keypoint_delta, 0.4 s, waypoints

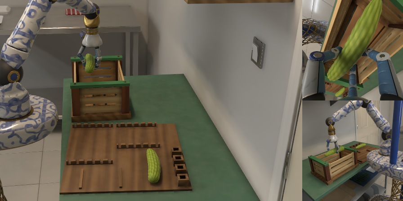R -256 751 1956, -1 100 0, 99 1 16, 44, tips 0 -36 147, 22 14 145, -24 14 145. Base. Camera 956, 1 43 90, 100 -2 0

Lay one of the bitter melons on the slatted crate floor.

R496597505517500505487499499t500522492i498487497m504484496 B500500500
